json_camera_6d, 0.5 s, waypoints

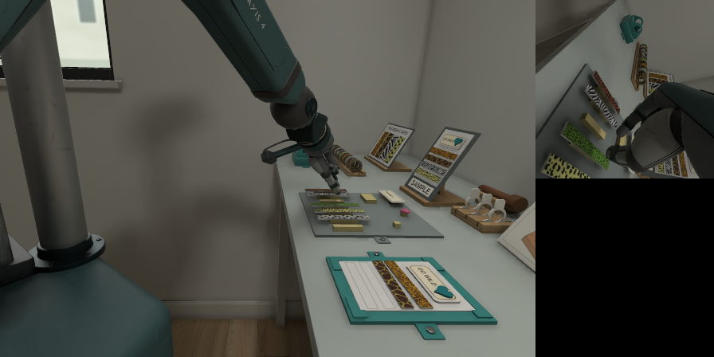R 149 15 664, 48 84 27, 19 -39 90, 7, tips 15 31 124, 16 62 126, 6 44 74. Base. Camera 1107, 2 -96 -28
{"arm": {"position": [0.149, 0.015, 0.664], "rotation": [-0.859, 0.379, 0.344, 0.187, -0.393, 0.900], "gripper": 0.007, "thumb": [0.015, 0.031, 0.124], "index": [0.016, 0.062, 0.126], "middle": [0.006, 0.044, 0.074]}, "base": [0.000, 0.000, 0.000]}

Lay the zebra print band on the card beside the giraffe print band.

{"arm": {"position": [0.144, 0.010, 0.721], "rotation": [-0.794, 0.582, 0.175, -0.038, -0.334, 0.942], "gripper": 0.006, "thumb": [0.015, 0.032, 0.124], "index": [0.016, 0.062, 0.126], "middle": [0.006, 0.044, 0.074]}, "base": [0.000, 0.000, 0.000]}
